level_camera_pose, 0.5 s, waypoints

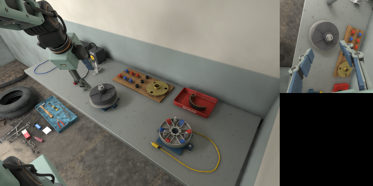R -239 378 530, 4 91 41, 11 -41 91, 69. Camera 588, -7 68 73, 99 10 0
R440594382504591541511459591069

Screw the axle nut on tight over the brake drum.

done
